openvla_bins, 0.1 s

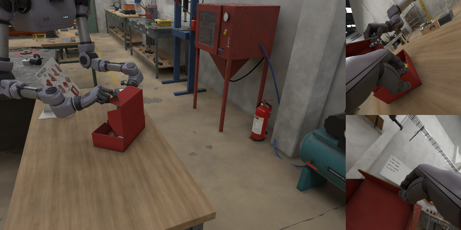R -261 -69 1070, 86 28 42, 45 -80 -39, 0, tips 16 43 122, 21 56 126, 5 56 127, -12 42 57, -27 39 53. L -282 -31 1345, -11 99 12, 28 -8 96, 30, tips 15 -24 125, 23 -70 125, 5 -70 125, -11 -40 66, -27 -38 60. Base. Camera 1447, 1 -89 -45

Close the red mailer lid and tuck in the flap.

129 133 130 125 133 119 0 128 128 128 128 128 128 128 128 128 128 128 128 128 129 127 128 128 128 128 128 128 78 128 128 128 128 128 128 128 128 128 128 128 128 128 128 128 128 128 128
